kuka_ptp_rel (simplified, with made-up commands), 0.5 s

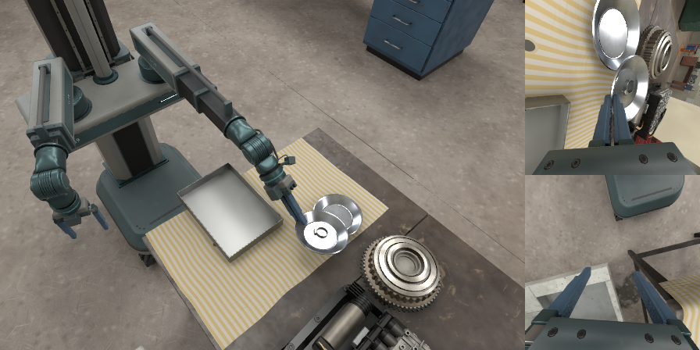R joints 20 2 5 0 -90 0, 433 -308 754, 0 1 -100, 34 94 0, 80. L joints -2 85 123 -9 -44 -63, 832 172 829, 73 8 -68, 63 33 71, 3. Torso joints 503. Camera 1132 -227 1673, -46 39 -79, 63 77 1

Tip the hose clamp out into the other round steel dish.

L: PTP_REL {A1 1.34, A2 -0.9, A3 -1.0, A4 3.99, A5 0.78, A6 -3.51}
L: GRIP(0.0)
